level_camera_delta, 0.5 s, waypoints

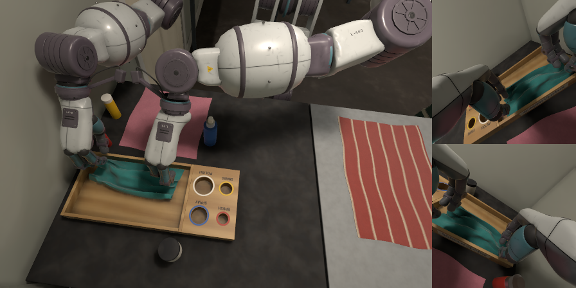R -286 545 269, 1 100 1, -15 1 -99, 7, tips 22 43 153, 30 70 154, 6 71 154. L -105 543 240, 1 100 0, 19 0 98, 16, tips 22 -41 152, 30 -76 154, 6 -78 154. Base. Camera 625, 3 87 49, 100 -4 0

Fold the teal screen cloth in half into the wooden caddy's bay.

R484525467499500501498t500502500i500501500m500500501 L484523468499500501507t500505501i500496500m500498500 B500500500
